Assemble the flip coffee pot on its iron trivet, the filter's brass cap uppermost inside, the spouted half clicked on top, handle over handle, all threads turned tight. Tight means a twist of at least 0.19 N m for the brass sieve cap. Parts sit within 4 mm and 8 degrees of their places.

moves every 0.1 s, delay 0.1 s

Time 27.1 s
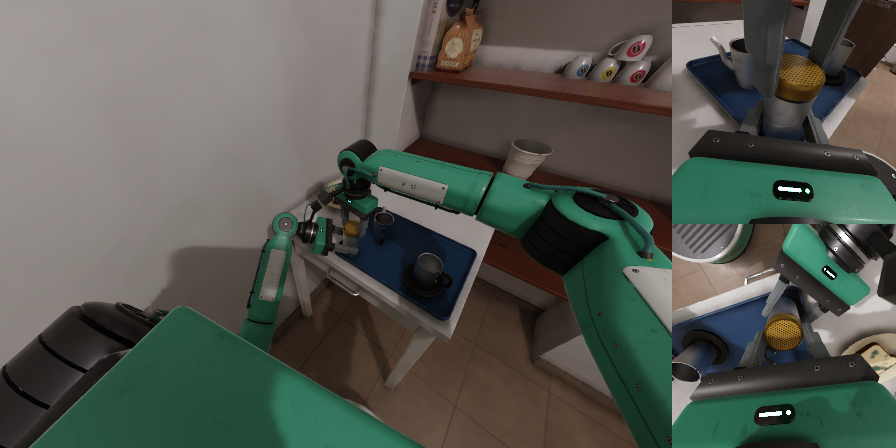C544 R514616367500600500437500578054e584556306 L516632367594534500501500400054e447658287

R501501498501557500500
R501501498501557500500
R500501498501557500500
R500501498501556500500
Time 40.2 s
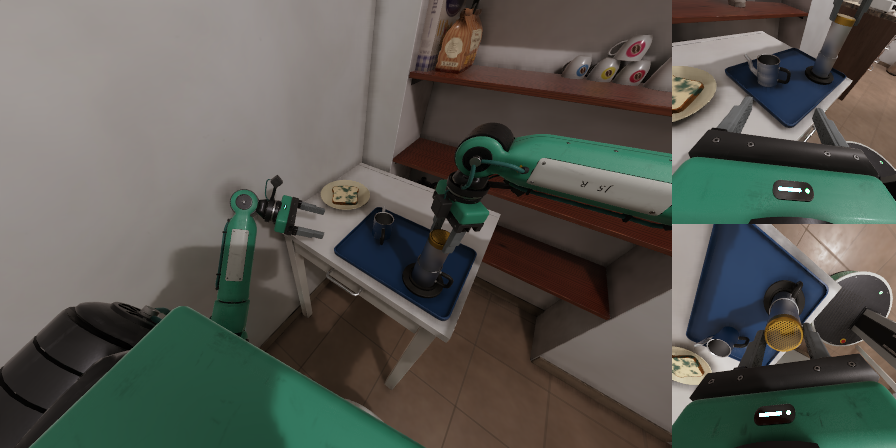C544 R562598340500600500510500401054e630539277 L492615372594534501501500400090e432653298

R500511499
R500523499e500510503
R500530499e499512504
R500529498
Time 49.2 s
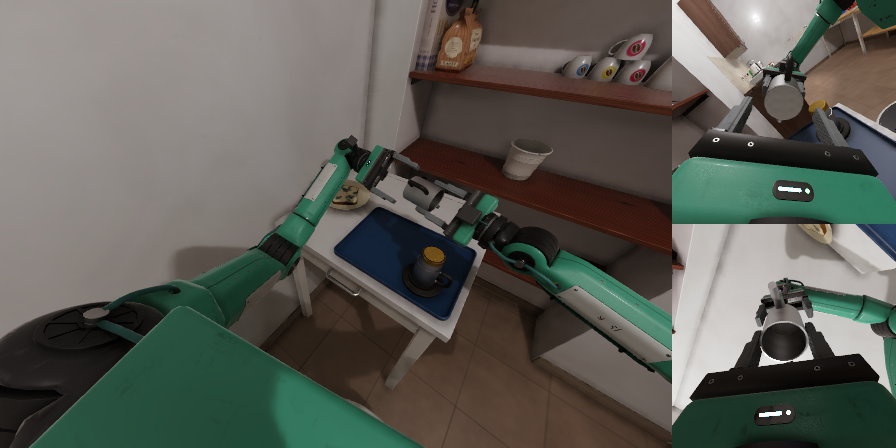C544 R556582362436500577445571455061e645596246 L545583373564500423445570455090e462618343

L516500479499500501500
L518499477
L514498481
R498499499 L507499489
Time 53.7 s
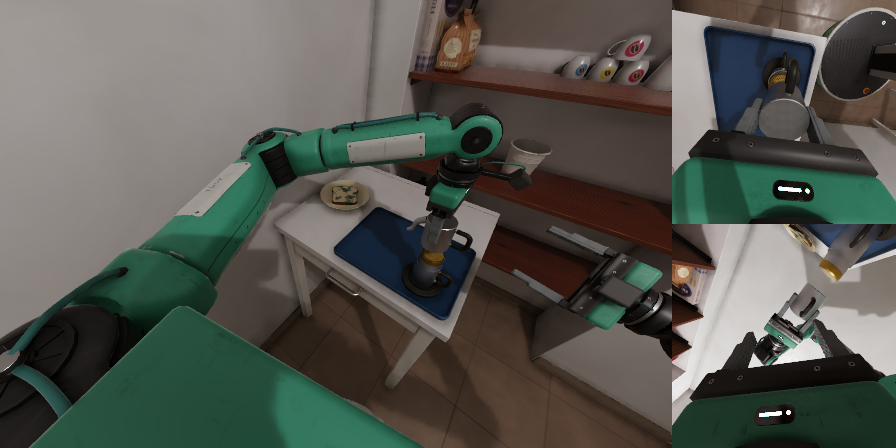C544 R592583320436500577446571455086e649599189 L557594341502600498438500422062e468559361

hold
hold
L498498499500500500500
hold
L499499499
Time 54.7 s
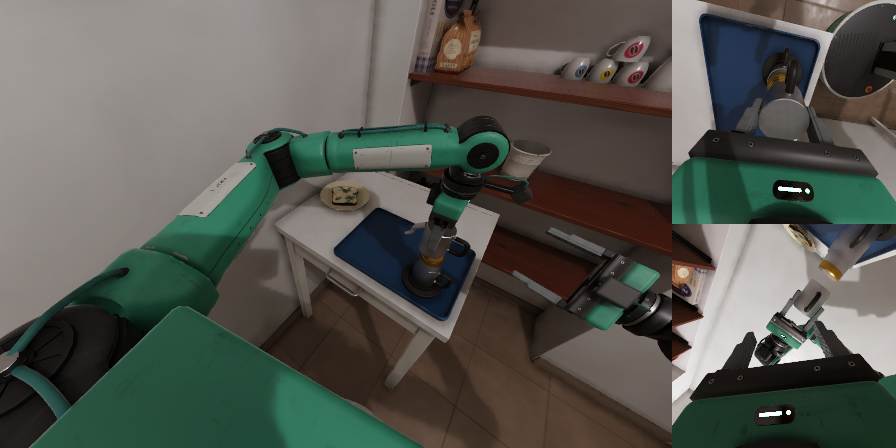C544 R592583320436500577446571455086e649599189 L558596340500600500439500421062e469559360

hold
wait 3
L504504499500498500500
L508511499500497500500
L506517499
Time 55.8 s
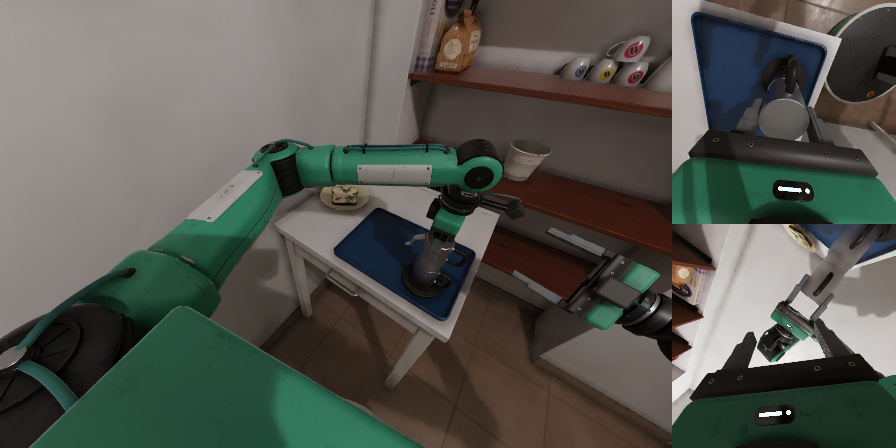C544 R592583320436500577446571455086e649599189 L560607340500600500441500419062e471564360

L499513499
L499510499
L498512500
hold
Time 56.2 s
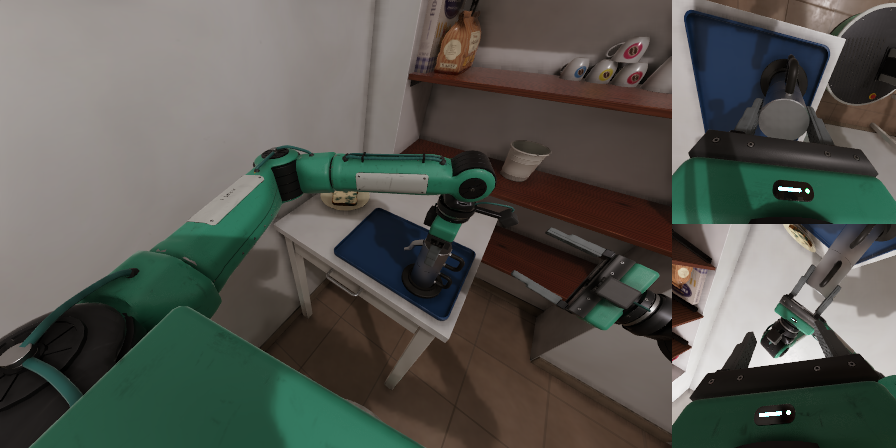C544 R593583320436500577446571455086e649599189 L560611341501600500441501419062e470567360

hold
L499503499
L499496499
L498494499
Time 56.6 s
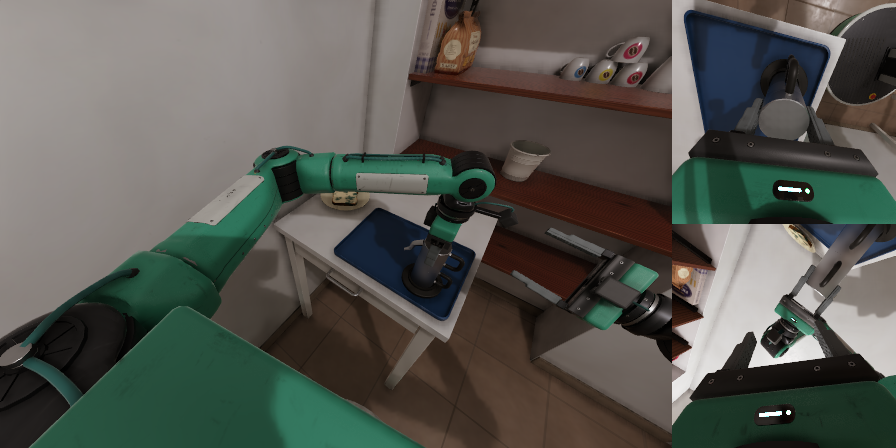C544 R593584320436500577446571455086e649600189 L560611341500600500441500419062e470567360

hold
hold
hold
hold
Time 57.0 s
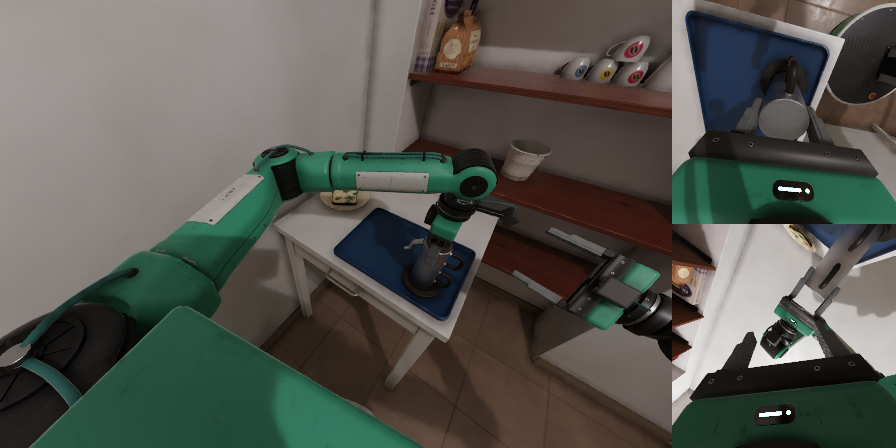C544 R592583320436500577446571455086e649599189 L560610340500600500441500419062e470567360

hold
L499498500
L498498500
L498498500
hold
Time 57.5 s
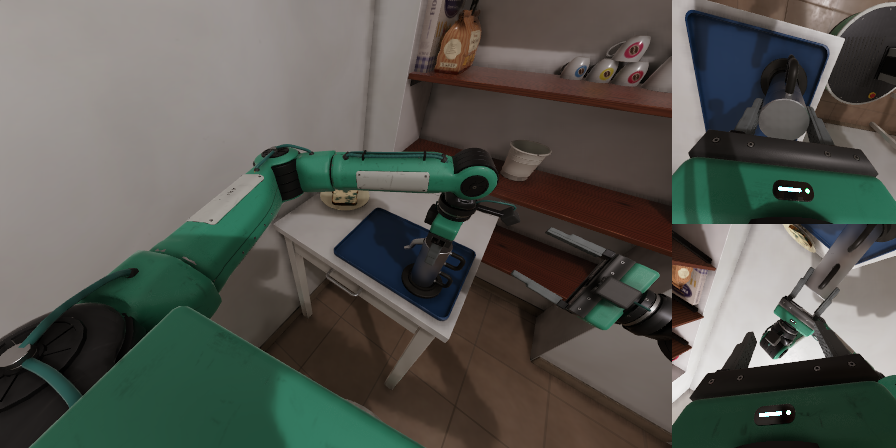C544 R592583320436500577446571455086e649599189 L560610340500600500441500419062e470566360

hold
L499501500
L499504500
hold
L498501500500500500527
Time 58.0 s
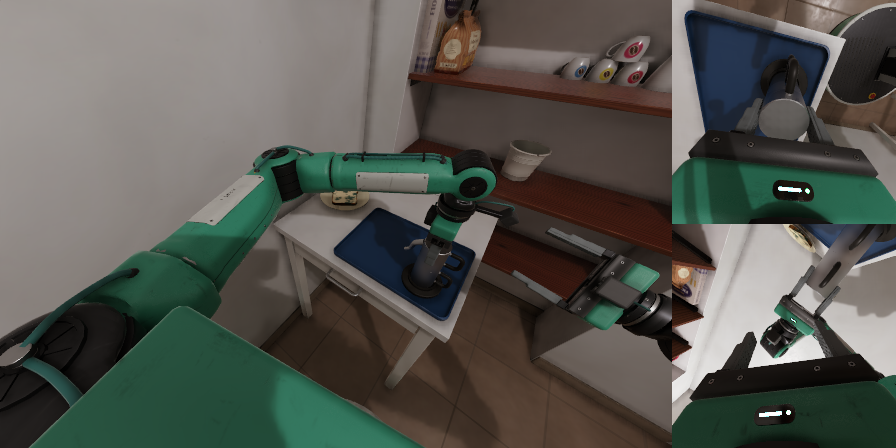C544 R592583320436500577446571455086e649599189 L560611341500600500441500419062e470567360

hold
hold
hold
L499497499
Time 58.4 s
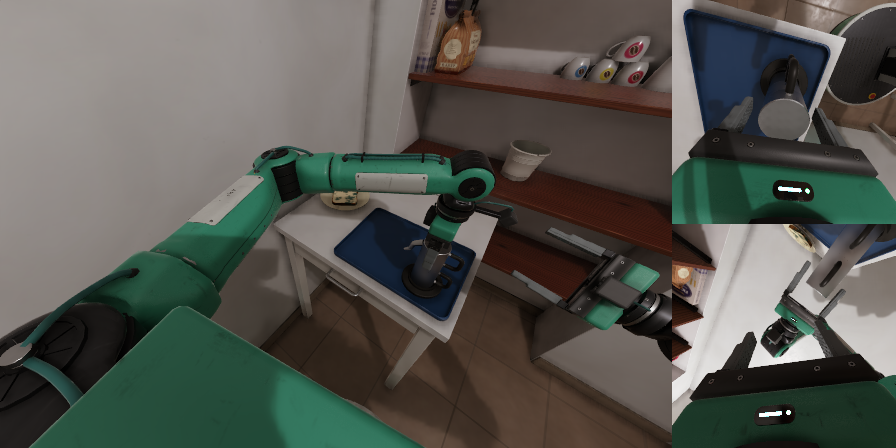C544 R593583320436500577446571455086e649599189 L560611341500600500441500419089e470567360

L498483499e503487500
L498467499
L499455500
L499451499e504461498
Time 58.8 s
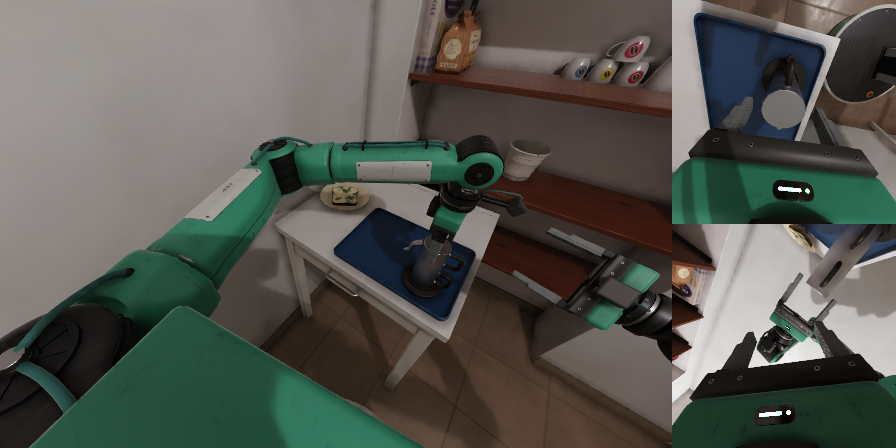C544 R593583320436500577446571455086e649599189 L560602341500600500441500419089e470563360

L499455499e501455497
L498463500e498458496
L498479500e498475497
hold
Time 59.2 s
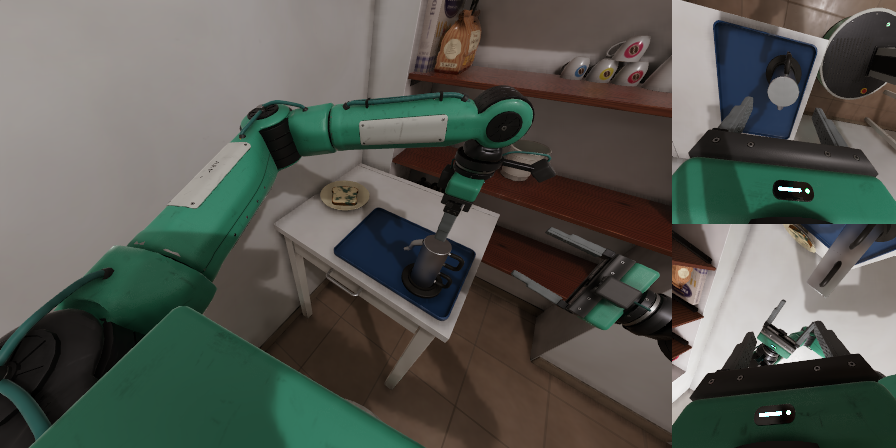C544 R593583320436500577446571455086e649599189 L560584341501600500441500419089e470544359

hold
hold
hold
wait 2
L499500499
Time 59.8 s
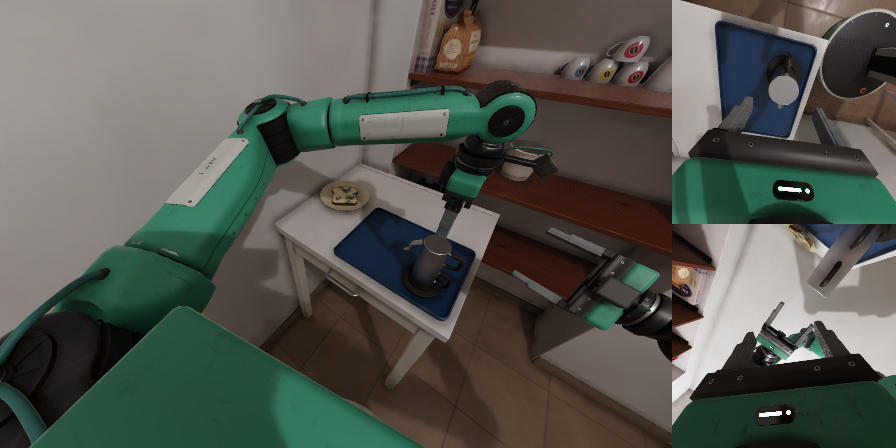C544 R593583320436500577446571455086e649599189 L560584341500600500441500419089e470543359

hold
hold
hold
hold
hold
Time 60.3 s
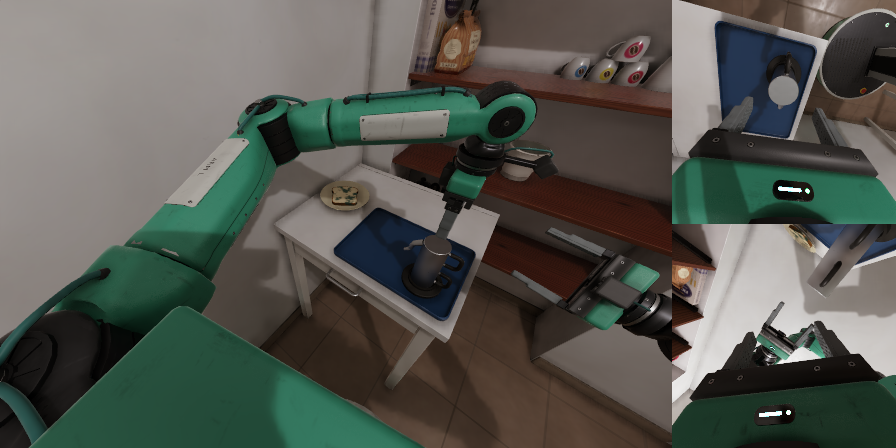C544 R593583320436500577446571455086e649599189 L560584341500600500441500419089e470544359

hold
hold
hold
hold
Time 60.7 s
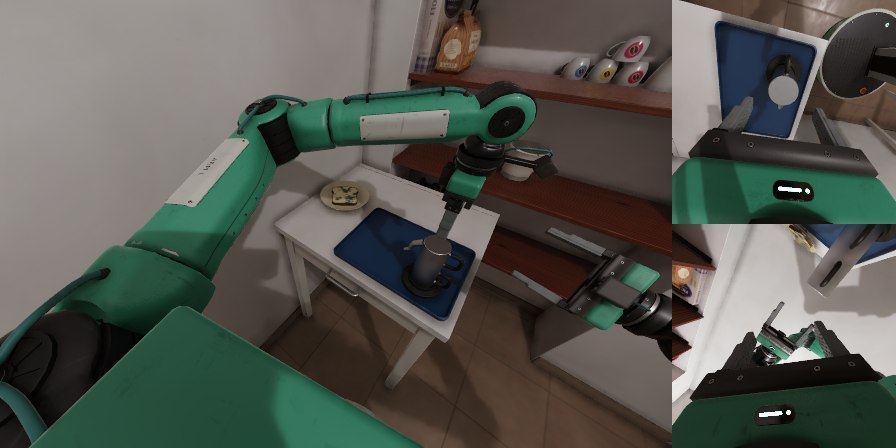C544 R593583320436500577446571455086e649599189 L560584341500600500441500419089e470544359

done
